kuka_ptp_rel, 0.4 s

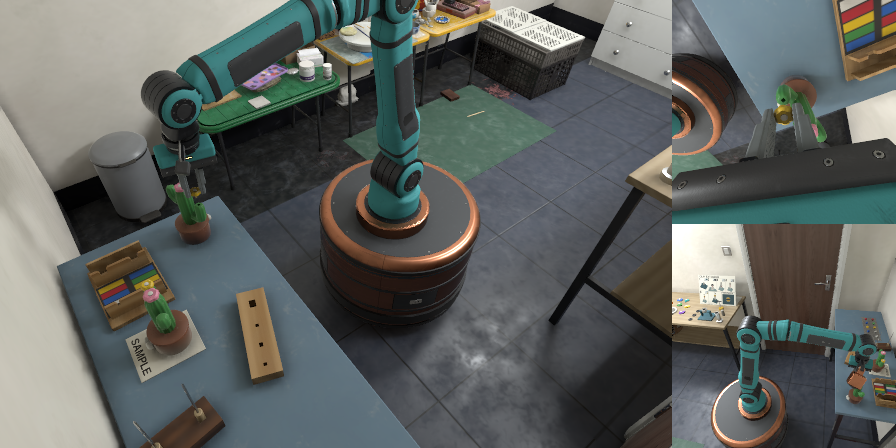R joints 14 6 95 -3 77 105, 702 -169 176, 0 -6 -100, 88 -47 3, 21. Base. Camera 1120 507 836, -56 -40 -72, -58 81 0

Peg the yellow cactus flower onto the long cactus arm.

PTP_REL {A1 -0.11, A2 -0.06, A3 0.02, A4 0.00, A5 0.05, A6 0.11}
GRIP(0.0)
